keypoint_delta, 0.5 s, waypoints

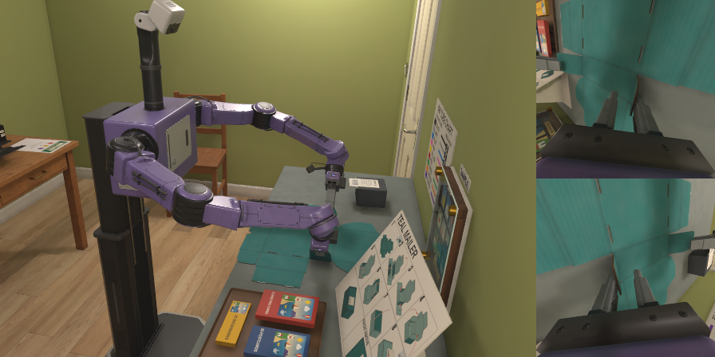R 176 730 1164, 12 79 61, 17 -62 77, 30. L 233 730 1425, -14 78 -60, 17 62 77, 30. Base. Camera 795, 1 40 92, 100 -2 0

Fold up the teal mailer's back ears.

R525524509462494504454530467 L520523481463495513471531549 B500500500
